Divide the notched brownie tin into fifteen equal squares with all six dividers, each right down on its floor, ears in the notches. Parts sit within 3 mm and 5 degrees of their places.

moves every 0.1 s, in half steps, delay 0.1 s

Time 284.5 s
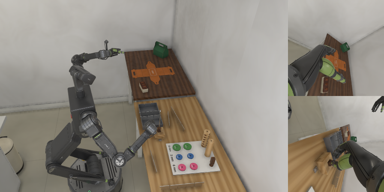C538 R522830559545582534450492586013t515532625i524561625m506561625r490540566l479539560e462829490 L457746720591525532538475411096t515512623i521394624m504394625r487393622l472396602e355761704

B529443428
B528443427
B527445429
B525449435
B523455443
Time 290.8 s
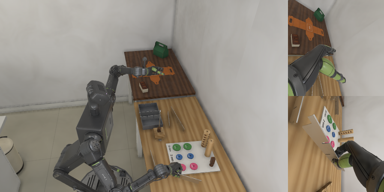C538 R557829466554582485538492592000t515540624i525552625m506554625r490542557l478541551e462829431 L539746640597525494500475403096t515512623i521394624m504394625r487393622l472396602e443762663

R474494521500536500500
R474496521500536500500
R475496519500536500500i498488495r500501500
R473496518500536500500
R473496518499536502500
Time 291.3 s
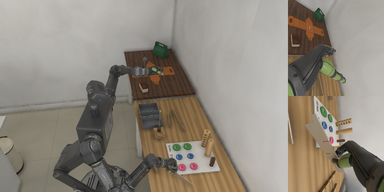C538 R550829471547583469564492576000t515541624i523554626m506553624r490543556l478542551e461833435 L539746640597525494500475403096t515512623i521394624m504394625r487393622l472396602e443762663

R473498518499536502500
R475498519500536500500
R472498520500536500500
R472498520500536500500
R472498520500536500500
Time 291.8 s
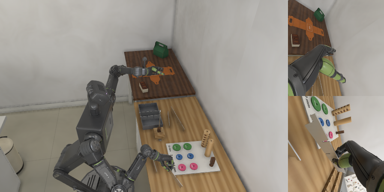C538 R543829476533583455586493550000t515541624i523553626m506554624r490543556l478542551e464837444 L539746640597525494500475403096t515512623i521394624m504394625r487393622l472396602e443762663

R472498520498534499500
R474498517497528501500
R479500513499522502500
R486500507501514503500
hold
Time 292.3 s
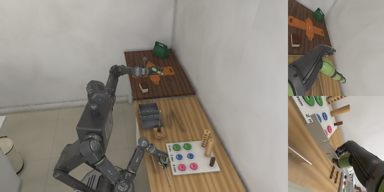C538 R536829480519582447597493524000t515541624i523553626m506554624r490543556l478542551e468839453 L539746640597525494500475403096t515512623i521394624m504394625r487393622l472396602e443762663

hold
Rt502520492i497488495m500492497
hold
B498502500
B492506500
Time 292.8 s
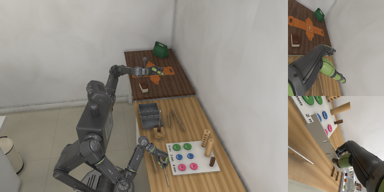C538 R535829481517583446597494522000t515541624i523553626m506554625r490543556l478542551e468839455 L539746640597525494500475403096t515512623i521394624m504394625r487393622l472396602e443762663

B484513500
R493494503499500497500 B476520500
B469526500
B462531501
R499498502 B456535501
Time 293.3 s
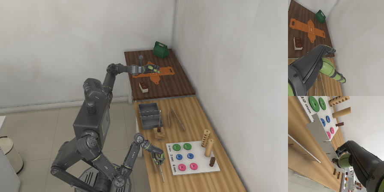C538 R524829492518583447597493522000t515541624i523553626m506554625r490543556l478542551e456839468 L528746650597525494500475403096t515512623i521394624m504394625r487393622l472396602e430762676

B453539500
B450541500
B448542501
B448542501
B450541500
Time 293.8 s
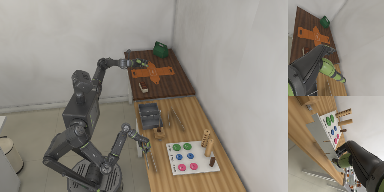C538 R500829517518582446597493522000t515541624i523553626m506554625r490543556l478542551e431839493 L503747676597525494500475403096t515512623i521394624m504394625r487393622l472396602e405762701

B453539500
B457536500
B462531501
B468526501
B476520500
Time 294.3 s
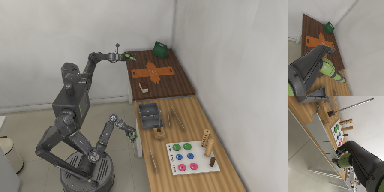C538 R478829539518582446597493522000t515541624i523553626m506554625r490543556l478542551e410839513 L481746698597524494500475403096t515512623i521394624m504394625r487393622l472396602e384761721

B483514500
B491507500
B499504500
B504508500
B506518500
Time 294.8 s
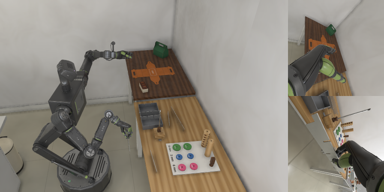C538 R473829545518583447597493522000t515541624i523553626m506554625r490543556l478542551e407839519 L476746703597524494500475403096t515512623i521394624m504394625r487393622l472396602e381761727

B508527500
B511536499
B514543499
B516549499
B517553500
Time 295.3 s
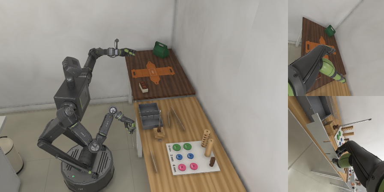C538 R479829559518583447597493522000t515541624i523553626m506554625r490543556l478542551e413839533 L483746718597524494500475403096t515512623i521394624m504394625r487393622l472396602e387762741

B518556500
B519558499
B519560499
B519559499
B518557500
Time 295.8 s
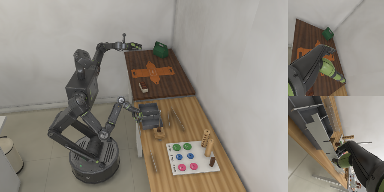C538 R494829592518583446597493522000t515541624i523553626m506554625r490543556l478542551e428839569 L498747751597525494500475403096t515512623i521394624m504394625r487393622l472396602e403762777

B517553500
B515549500
B514543499
B512536499
B509528500
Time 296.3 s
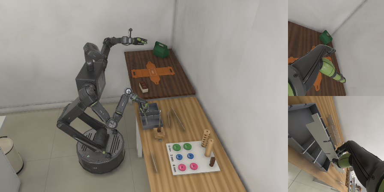C538 R504829616518582446597493522000t515541624i523553626m506554625r490543556l478542551e437839589 L508747775597525494500475403096t515512623i521394624m504394625r487393622l472396602e412761797

B506520500
B504511500
hold
hold
hold
